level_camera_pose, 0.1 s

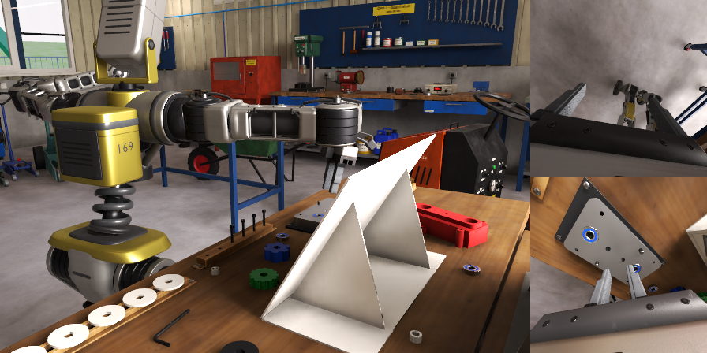R 168 323 1130, -22 97 -8, 34 0 -94, 28. L -487 227 1495, 0 100 0, 95 0 -31, 110. Base. Camera 412, 0 25 97, 100 2 0
R542581532478597492534500406028 L378557624500600500595500469110 B500500500

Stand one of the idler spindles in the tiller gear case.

R550578543484599494536500407028
